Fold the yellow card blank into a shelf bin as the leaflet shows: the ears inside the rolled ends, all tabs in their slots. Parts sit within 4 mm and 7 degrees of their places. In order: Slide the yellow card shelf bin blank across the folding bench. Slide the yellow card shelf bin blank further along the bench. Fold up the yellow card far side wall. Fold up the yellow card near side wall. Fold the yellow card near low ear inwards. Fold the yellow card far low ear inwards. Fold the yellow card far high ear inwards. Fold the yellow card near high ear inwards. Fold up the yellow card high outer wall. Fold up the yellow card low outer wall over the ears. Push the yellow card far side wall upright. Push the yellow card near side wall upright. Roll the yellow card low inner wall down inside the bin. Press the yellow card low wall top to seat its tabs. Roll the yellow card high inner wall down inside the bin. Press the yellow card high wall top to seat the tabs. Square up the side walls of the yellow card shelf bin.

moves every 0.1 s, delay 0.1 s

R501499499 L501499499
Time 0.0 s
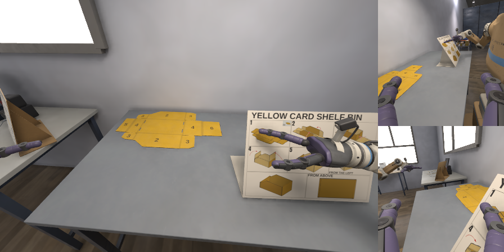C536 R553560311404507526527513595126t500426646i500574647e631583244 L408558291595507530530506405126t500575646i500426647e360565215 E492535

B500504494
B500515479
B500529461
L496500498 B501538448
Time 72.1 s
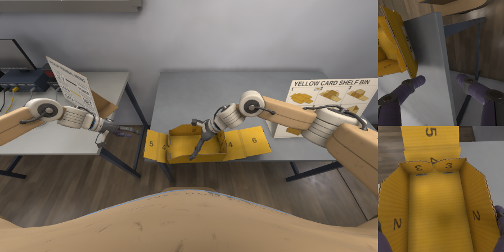C558 R503637319443582505509500600126t500405631i500588637e591571293 L432641325559579515420558512050t500533646i500467646e372565266 E500557

R501500504 L508510496
R501499500 L502500499
hold
Ri500497502
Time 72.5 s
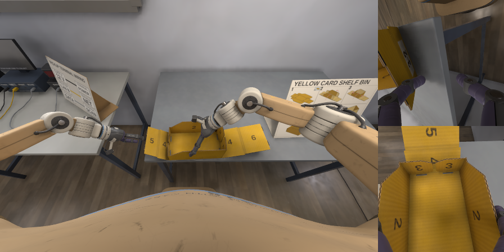C558 R503636322443582505509500600126t500406632i500588637e590570293 L436648322561577517421560513050t500533646i500467646e374570265 E500557

hold
hold
L501497498
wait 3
L516490495500499498500
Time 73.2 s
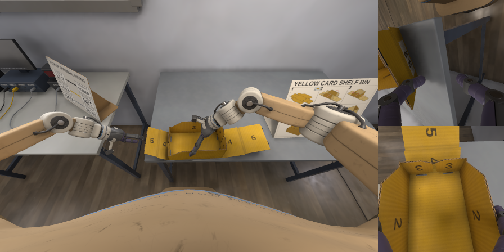C558 R503636322443582505509500600126t500406632i500588637e590570293 L436648322561577517421560513050t500533646i500467646e374570265 E500557

L530481491500499496500
L535474491500499495500
L532473495500498495500
Rt500503502 L534476499500499498500e506500510
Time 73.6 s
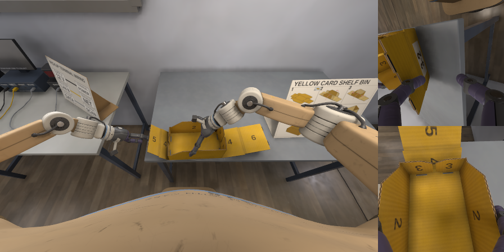C558 R503636322443582505509500600126t500406632i500588637e590570293 L446642320564575517424563512050t500533646i500467646e373570264 E500557

L536482500e511502517
Ri500496502 L537486500500500502500i500501501
L536487500500499503500
L533491500500499504500
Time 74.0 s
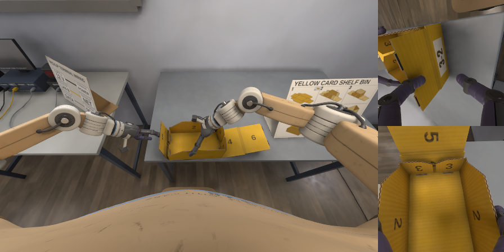C558 R502636322443582505509500600126t500406632i500588637e590570293 L460634320565574518424564511050t500533646i500467646e377571269 E500557

L528497500500499506500
L524503499500499508500i500498500
L522506499500498509500
Rt500501501i500499501 L519511499499497511500i500495501
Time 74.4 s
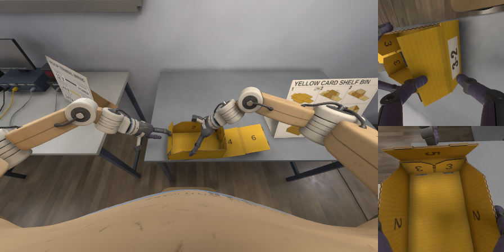C558 R503636322443582505509500600126t500406632i500587637e590570293 L472633320558579519419558509046t500533646i500470646e386573277 E500557

Rt500499499i500501499 L516514499499497514500
Rt500496497i500504498 L512516498499497516500i500494501
Rt500495496i500505498 L507517497499497517500t500495500i500503501
L503516496499496517500i500505500
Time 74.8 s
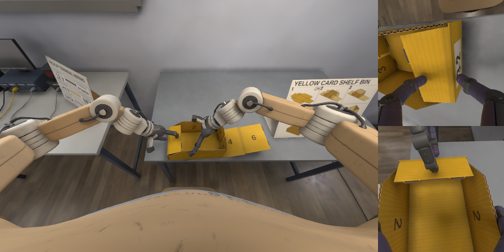C558 R502636322443582505509500600126t500404631i500589636e590570293 L478638320542588520410542505049t500533646i500468647e398575285 E500557

L500516495500496517500t500495500i500505500e537493519
L499516496500497518500t500495500i500506499e539489520
L499514498499497517500t500495500i500501499e542487518
Ri500498501 L500513499499496517500t500495500e546487515
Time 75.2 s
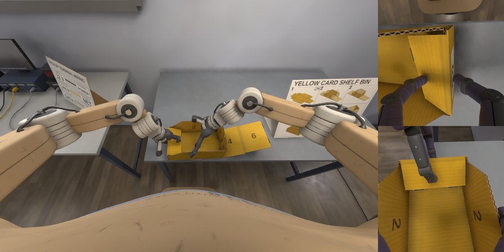C558 R502636322443582505509500600126t500400627i500594634e590570293 L478646319519596521402520500040t500527646i500470647e413572293 E500557

Rt500501500 L499511500499496517500t500495500e547486512
Ri500498501 L499509500499497516500t500495500i500500501e547487508
L499507499500497515500t500495500i500500501e543490503
L500504499500498511500t500499500i500502500e534491501
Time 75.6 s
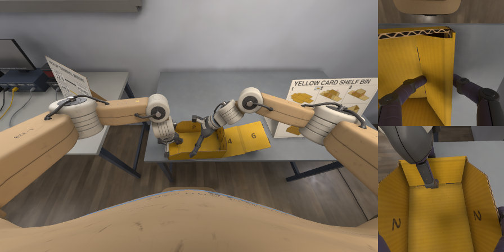C558 R502636322442582505509500600126t500400627i500593634e589570293 L477651319495598520400496495036t500521646i500469646e431567298 E500557

L500502499500499507500t500496499i500511498e522493500
Lt500495498i500512497
L499500499500500500500t500494498i500511498e502494502
L498499499500501492500t500493498i500510498e480494505
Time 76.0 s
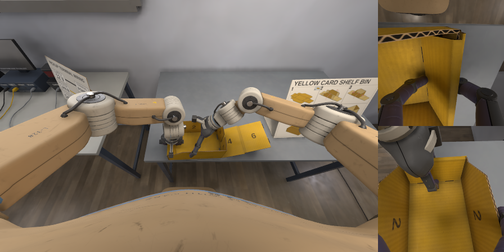C558 R502636322442582505508500600126t500401627i500593634e589570293 L476652319484597520401485493030t500518646i500472646e441564298 E500557

Rt500500501i500498501 L496499498501503485500t500492497i500509498
L494499498501504481500t500491497i500510498
L494499498500504481500t500491497i500511497
Rt500501501i500499501 L494499498500504482500t500492498i500513497
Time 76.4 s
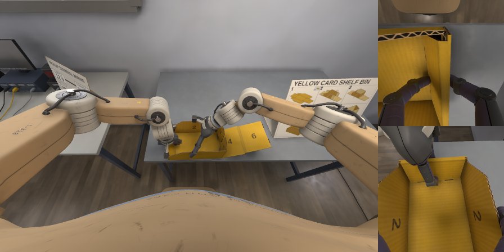C558 R502637322442582505509500600126t500400627i500593634e589570293 L476653319501598521400502496022t500515644i500476645e426564299 E500557

L495498498501504484500t500492498i500515496
L497498498501502490500t500492498i500517495
Rt500502501 Lt500490497i500519494
L500499499t500489496i500520493
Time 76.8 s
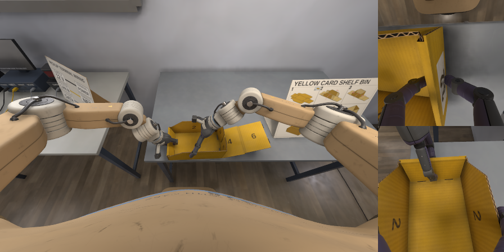C558 R502636322442582505509500600126t500400628i500593634e590571293 L475652319522595521403523501019t500512645i500477646e409565295 E500557

Lt500488495i500522492
Lt500487495i500523491
Lt500487494i500524490
Lt500486494i500526490
Li500527489
R501499499 Lt500485493i500528488
L499500498t500484492i500529487
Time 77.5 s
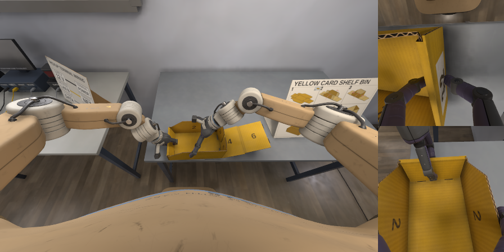C558 R502637322443582505509500600126t500401628i500593634e590571293 L474652319523595521403523501018t500511645i500477646e408565295 E500557

hold
Lt500483492i500531486
Lt500482492i500533485
hold
Ri500499501 Lt500481490i500535483
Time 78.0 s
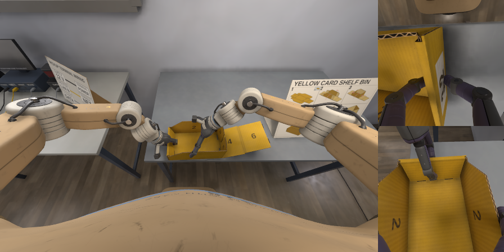C558 R502637322443582505509500600126t500401628i500593635e590571293 L474652319523595521403523501017t500511645i500477646e408566295 E500557

L500500499500500502500i500536482
L501500499499499509500t500480489i500537481
L502500498499497515500
R501499500 L503500498499496518500t500479488i500539480
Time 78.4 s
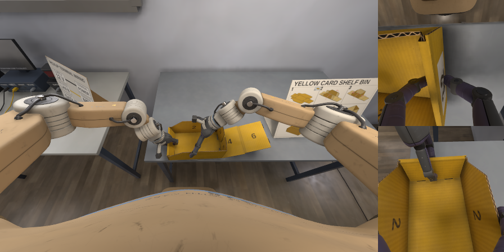C558 R503637322443582505509500600126t500401628i500593634e590571293 L475652319516597521401516499017t500511645i500478645e412565297 E500557

L502500498499496519500t500477487e556494508
Rt500501501 L501501498499496520500t500475486e559490505
R500499499i500499500 L499501499500497515500t500473484i500537481
L497501499501500501500t500471483e504494502
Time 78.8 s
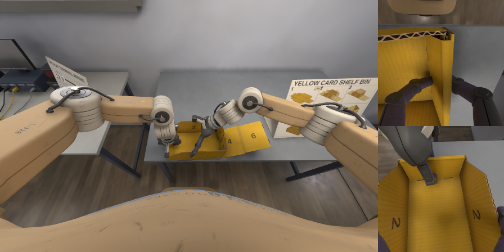C558 R502636322443582505509500600126t500400628i500593635e589570293 L475652319490598520401491494015t500513646i500482643e432562300 E500557

L496500499501503489500t500471482i500532484e468498502
L496498498501504483500t500474484i500528486
L497498498501504482500
Ri500499501 L498498499501504482500t500475485i500530483
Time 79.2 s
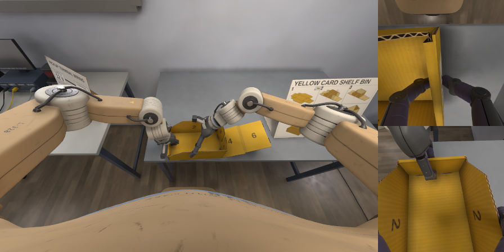C558 R503636322443582505509500600126t500400628i500593634e590570293 L474653319506598521400506497003t500507643i500487642e425561300 E500557

L498498499500503484500i500532482
L499498499500502491500
Lt500477486i500534480
hold
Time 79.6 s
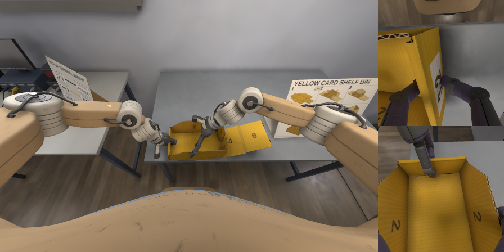C558 R503636322443582505509500600126t500400628i500593634e590570293 L474653319523595521403523501003t500506643i500486644e409563297 E500557

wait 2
Lt500479487i500533481
Ri500498502 Lt500484491i500525487
Lt500489495i500518492
Lt500492497i500514495
Ri500502500 Lt500494497i500510496
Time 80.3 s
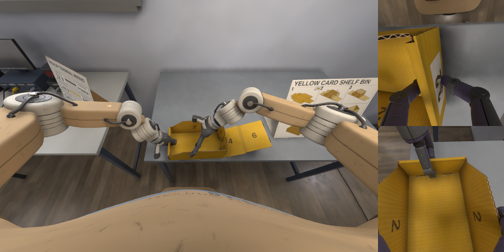C558 R503636322442582505509500600126t500400628i500594634e590570293 L474653319523595521403523501004t500507644i500486644e409563296 E500557

Rt500499500i500507496 Lt500495498i500507497
Ri500508495 Lt500498499i500503499
Rt500499499i500506495 Lt500499500i500501500
R500497499i500504496 Lt500499500i500501500
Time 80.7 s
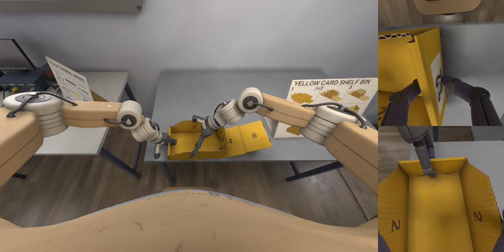C558 R503636322442582505509500600126t500399627i500602629e590570293 L474652319523595521403524501006t500508644i500485645e409563296 E500557

R500481499t500500499 L501499499t500499500i500501500
R501461499i500496502 L502499499t500500499i500500499
R516456499503494499500i500486509 L503499499t500503500i500498500
R534462499507488498500t500499500i500487509 L503498499t500505500i500496500
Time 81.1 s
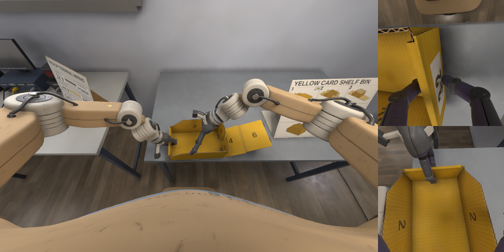C558 R503626322442582505508499600126t500400627i500600630e591567294 L475652319523595521403524501009t500509644i500483645e409563297 E500557

R546468500509484497500i500487509e534472496 L502485499i500497500
R551472500509483497500i500490507e535472493 L501470499t500507500i500499500
R551475499508483497500i500485509e534475489 L500461499t500507501
R552477499509483498500i500486507e534477485 L500460499t500506501i500500501
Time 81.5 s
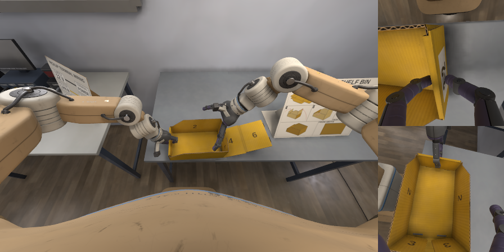C558 R522614323445583503486486598126t500399627i500585641e604556293 L475645319523595521403524501019t500516645i500481645e409560298 E500557

R552480500509483498500i500486505e531481482 L504471500499501494500t500504501i500499501
R553483500509483497500i500488502e527479483 L509485502498502487500
R553486499508484497500i500487501e526476481 L510494503497502483500
R554489499509484497500i500489500e524479480 L510497503497502482500
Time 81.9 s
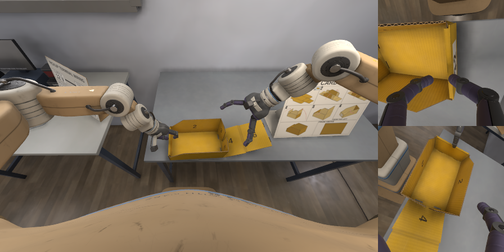C558 R544606323447585502462474589126t500399627i500567647e618548285 L478635320534592519406535502024t500521646i500480646e404555298 E500557

R556492499509483497500t500505504i500495502e520483480 L511498501497502481500
R555496499509483497500t500502502i500499500e516484482 L510498501497503481500t500501500
R553500499508484497500t500511509i500498499e512486485 L509499501498503481500
R553504499509484497500t500514511i500499499e511487487 L508500500498502481500
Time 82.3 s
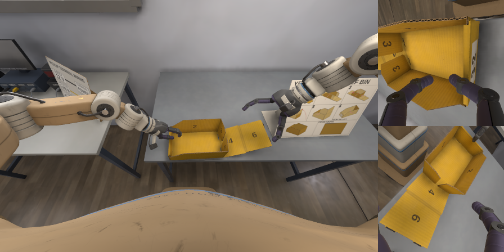C558 R568604323450586501442465573126t500402629i500560648e628540276 L484634321558581513419558503025t500521646i500480646e395560292 E500557

R554508499509483497500t500515511i500499499e507490489 L507500500497502481500
R553512498509484497500t500514509e505495493 L506500500498502482500e496515489
R551517498509484497500t500515507 L504504499498502487500
R548522498510483497500t500515504 L502505499
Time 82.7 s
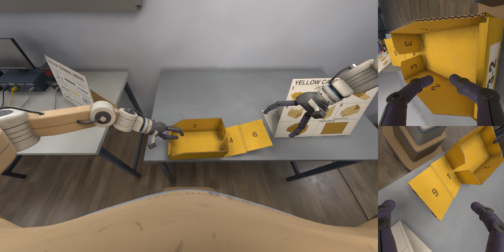C558 R591608323452588501426459553121t500420643i500558647e632536270 L487634321577563508436577503025t500522646i500480646e391567286 E500557

R544531498510483497500t500514502 L501509498
R539535499509484496500t500512500 L500508499
R531542498509484496500t500504501i500495501 L500510499t500501501i500499501
R522547499510483496500t500503502i500487501 L501512499
